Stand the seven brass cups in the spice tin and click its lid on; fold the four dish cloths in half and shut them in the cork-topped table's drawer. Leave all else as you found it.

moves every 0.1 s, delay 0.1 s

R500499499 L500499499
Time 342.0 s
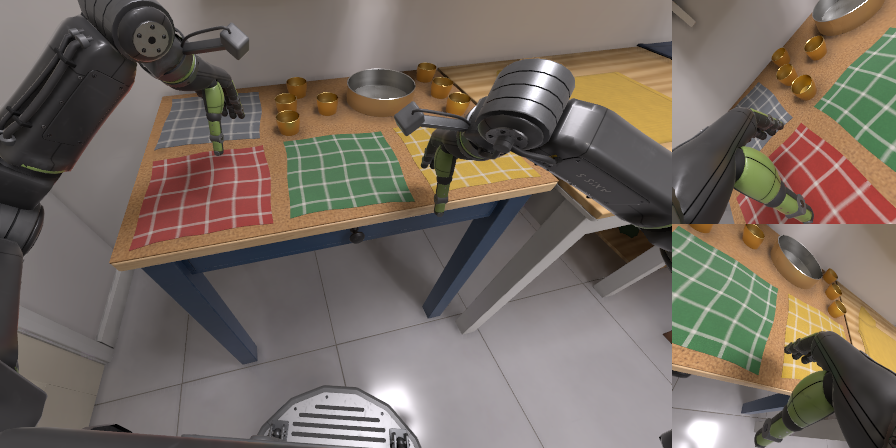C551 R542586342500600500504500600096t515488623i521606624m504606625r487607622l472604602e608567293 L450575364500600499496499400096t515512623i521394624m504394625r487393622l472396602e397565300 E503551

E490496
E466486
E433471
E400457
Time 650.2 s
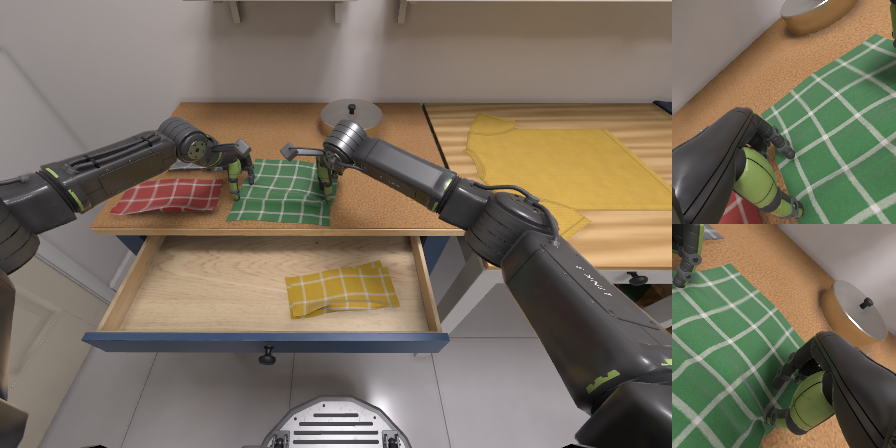C551 R491625382492600498481501598027t509505625i521550624m507543574r490540566l479539559e561580312 L441626386509600499484500401040t506505623i521445625m506454561r490456554l478458549e397566296 E500550

Rt499489499
hold
hold
hold
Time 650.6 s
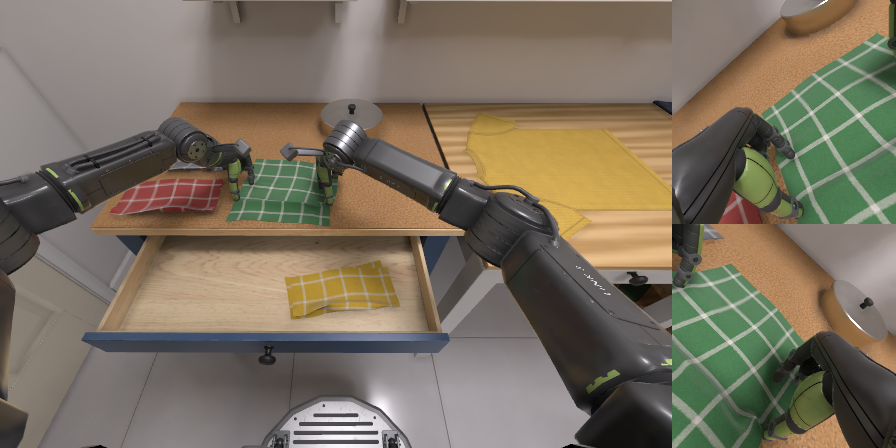C551 R491625382492600498481501598040t508495624i521556625m507543574r490540566l479539559e561580312 L441626386509600499484500401040t506505623i521445625m506454561r490456554l478458549e397566296 E500550

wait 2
R501495499 L501497499
R501490499 L501496499
R501487499500501500500 L501494499
R502488499500502500500 L501493499
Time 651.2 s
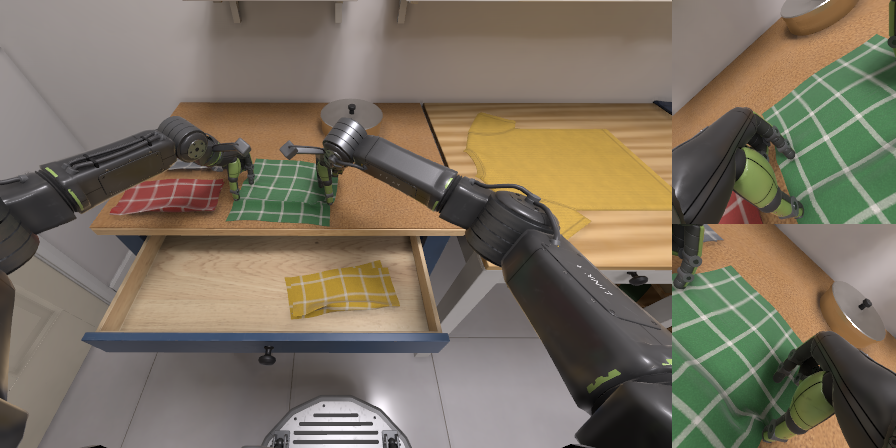C551 R491623382492600498481500598040t508494624i521556625m507543574r490540566l479539559e561578312 L441625386509600499484500401040t506505623i521445625m506454561r490456554l478458549e397566296 E500550

R502491499501503500500 L501492499
R503494500501504500500 L501492499
R503496500501505500500 L502493500
R503496500501506500500 L502493501
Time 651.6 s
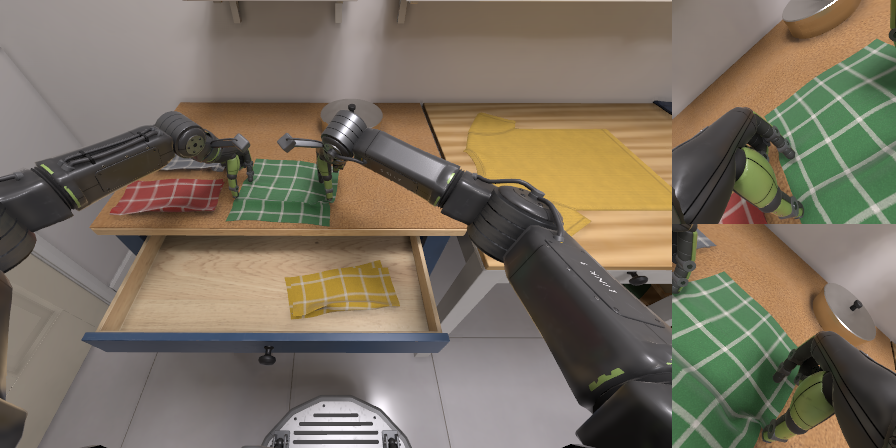C551 R492620383492600499486500599040t508494624i521556625m507543574r490540566l479539559e561577313 L441623386509600499484500401040t506505623i521445625m506454561r490456554l478458549e397565296 E500550

R502497500501506500500 L503494502501500500500
R503498500501505500500 L503495503
R503498500501505500500 L504496505501501500500
R503498500501505501500 L504496505501501500500
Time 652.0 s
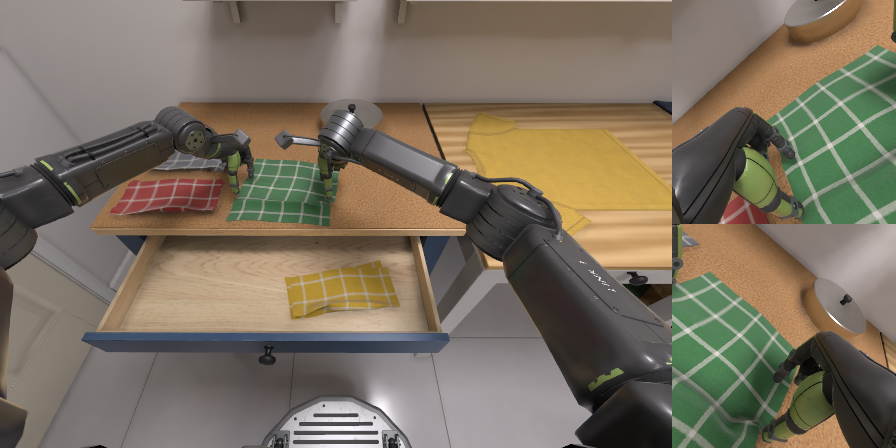C551 R493619383492600501494498600040t508494624i521556625m507543574r490540566l479539559e561577313 L442621387509600500484501401040t506505623i521445625m506454561r490456554l478458549e398564297 E500550

R502497500501506501500e498494502 L504497505502500500500
R503498500501506500500 L504497505
R503497500501505500500 L504497505501501500500
R503498500501505500500 L504497505501501500500
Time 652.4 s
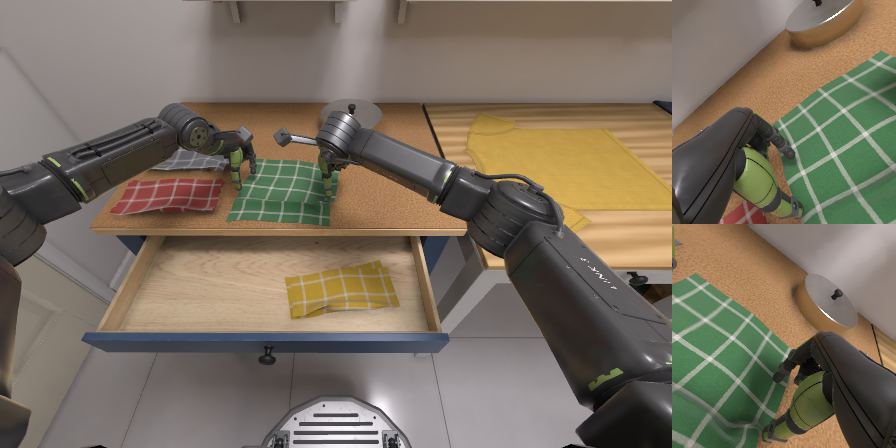C551 R494619384492600503503497600040t508494624i521556625m507543574r490540566l479539559e561575313 L444620390509600502483503401040t506505623i521445625m506454561r490456554l478458549e400564298 E500550

R503498500501506500500 L503497505502500500500
R503498500501505500500 L503497504
R502498499501504500500e497495502 L503497503
R502498499500503500500e498493502
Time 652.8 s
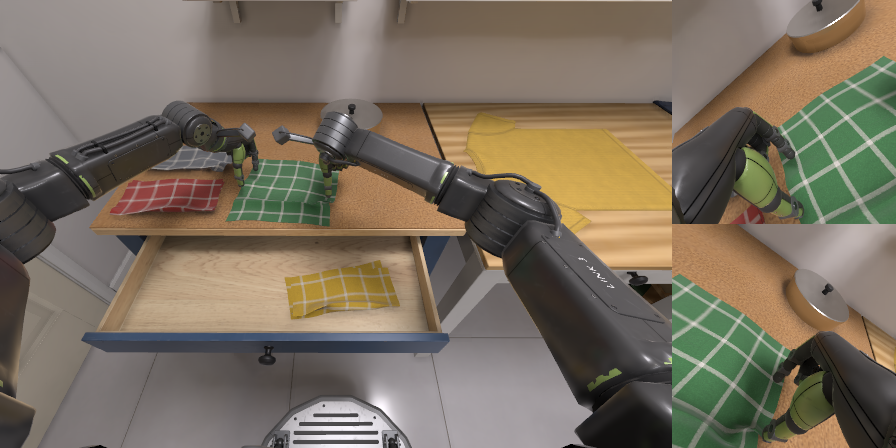C551 R494618384492600505510496599040t508494624i521556625m507543574r490540566l479539559e560574313 L444619393509600503483505402040t506505623i521445625m506454561r490456554l478458549e402564299 E500550

R502498499500502500500e499495501 L502498500
hold
hold
hold
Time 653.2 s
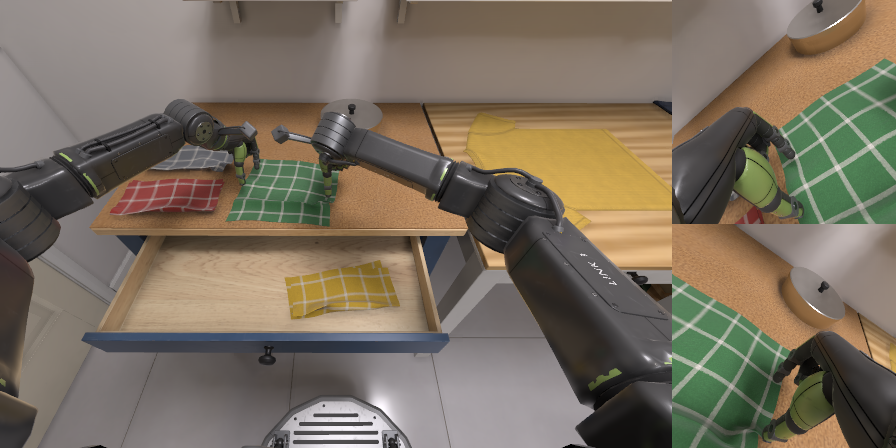C551 R495618384492600505513496599040t508494624i521556625m507543574r490540566l479539559e560573314 L445619393509600503483505402040t506505623i521445625m506454561r490456554l478458549e402564300 E500550

R501501503 L500501499
R501503506 L501503499499500500500
R501504507499500500500 L501504499498501500500
R501505507 L501504499
